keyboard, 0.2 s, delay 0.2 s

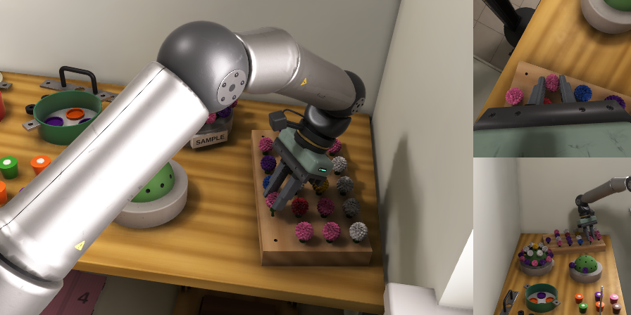R 98 652 706, -43 88 -19, -42 0 91, 24. Camera 736, 3 62 78, 100 -4 0

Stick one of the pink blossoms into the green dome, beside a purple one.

> a17 r20 s1 i1 q1 l2 x5
